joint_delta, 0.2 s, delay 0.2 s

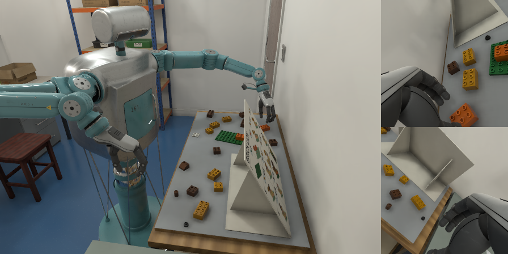R joints 59 110 -45 137 90 -49 21, 373 -370 226, 0 -1 -100, 97 26 0, 43, tips 15 18 125, 21 76 125, 4 76 125. L joints 92 54 -99 58 125 -50 -54, 610 399 83, -1 0 -100, -73 68 0, 42, tips 15 -18 124, 21 -75 126, 4 -75 125. Torso joints 272. Base. Camera 797 -807 659, -40 79 -47, 90 44 -4

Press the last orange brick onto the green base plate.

R500499500500500500500500i500500500m500500500 L473490510486506518482500t500500500i500500500m500500500 B500500500
